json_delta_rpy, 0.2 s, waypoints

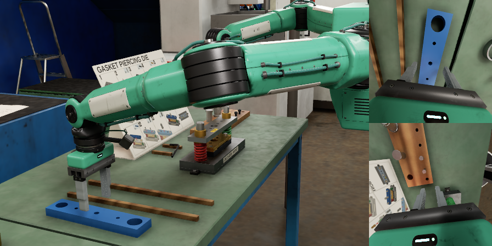R 583 -225 138, 0 0 -100, -100 0 0, 26. L 599 505 57, 0 -1 -100, 4 100 -1, 70. Base. Camera -46 1349 513, 42 -87 -26, -90 -43 -3

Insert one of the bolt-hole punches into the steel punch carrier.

{"right": {"position": {"x": 13.6, "y": -40.2, "z": -35.2}, "rotation": {"roll": -0.3, "pitch": -0.4, "yaw": 0.1}}, "left": {"position": {"x": 0.0, "y": 0.4, "z": -0.2}, "rotation": {"roll": 0.1, "pitch": 0.1, "yaw": -0.6}}, "base": {"forward": -0.6, "left": 0.0, "turn_left": 0.0}}
